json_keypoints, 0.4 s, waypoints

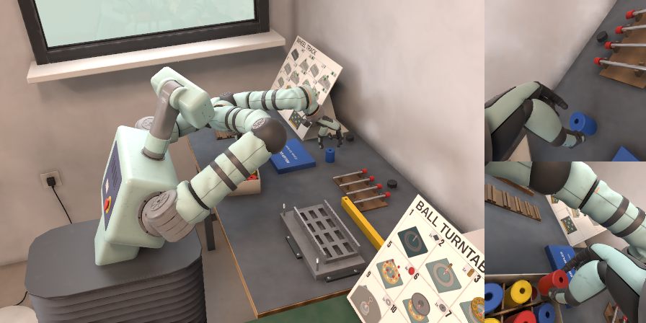R 468 148 875, 10 6 -99, 83 55 12, 17, tips 14 19 104, 13 58 105, 5 38 52. L 746 99 844, 0 0 -100, -97 23 0, 29, tips 13 -11 105, 13 -68 105, 5 -37 62. Base. Camera 111 -1150 1648, 21 82 -53, 96 -29 -6
{"right": {"points": [455.3, 140.8, 993.9, 452.3, 138.0, 872.6, 483.1, 158.2, 877.0], "thumb": [13.6, 18.5, 104.2], "index": [13.4, 58.0, 105.3], "middle": [5.0, 38.3, 52.4]}, "left": {"points": [746.4, 98.8, 964.0, 722.3, 104.6, 844.1, 770.1, 93.3, 844.0], "thumb": [12.8, -10.6, 104.8], "index": [12.6, -67.8, 105.3], "middle": [4.8, -36.9, 62.0]}, "base": [0.0, 0.0, 0.000]}

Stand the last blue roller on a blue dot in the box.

{"right": {"points": [453.8, 140.7, 959.4, 458.3, 142.5, 839.0, 476.5, 154.5, 841.9], "thumb": [13.9, 29.4, 101.7], "index": [14.5, 47.8, 102.8], "middle": [5.0, 38.4, 52.3]}, "left": {"points": [746.4, 98.6, 944.1, 726.4, 103.5, 824.1, 765.9, 94.1, 824.0], "thumb": [12.9, -16.7, 104.8], "index": [12.6, -61.4, 105.3], "middle": [4.8, -37.0, 61.7]}, "base": [-0.1, 0.0, 0.000]}
